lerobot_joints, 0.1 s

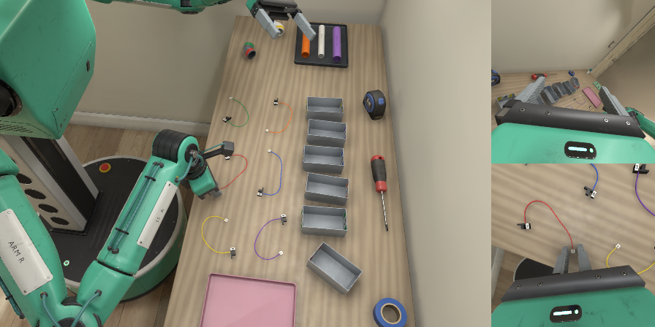R joints 48 43 -62 128 51 -91 -138, 484 -136 15, 29 16 -95, 50 -87 1, 18. L joints 43 42 -28 116 -104 45 18, 637 133 282, 58 -79 -18, -68 -59 42, 110. Torso joints 542. Camera 628 -607 828, -8 56 -82, 99 13 -1
{"right_j1.pos": 48.0, "right_j2.pos": 42.8, "right_j3.pos": -61.6, "right_j4.pos": 127.7, "right_j5.pos": 50.8, "right_j6.pos": -91.4, "right_j7.pos": -138.2, "right_grip.pos": 16, "left_j1.pos": 43.4, "left_j2.pos": 42.3, "left_j3.pos": -27.9, "left_j4.pos": 115.7, "left_j5.pos": -104.2, "left_j6.pos": 45.5, "left_j7.pos": 18.1, "left_grip.pos": 100, "t1.pos": 541.7}

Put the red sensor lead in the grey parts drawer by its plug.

{"right_j1.pos": 48.0, "right_j2.pos": 42.8, "right_j3.pos": -61.6, "right_j4.pos": 127.7, "right_j5.pos": 50.8, "right_j6.pos": -91.4, "right_j7.pos": -138.2, "right_grip.pos": 0, "left_j1.pos": 43.4, "left_j2.pos": 42.3, "left_j3.pos": -27.9, "left_j4.pos": 115.7, "left_j5.pos": -104.2, "left_j6.pos": 45.5, "left_j7.pos": 18.1, "left_grip.pos": 100, "t1.pos": 541.7}
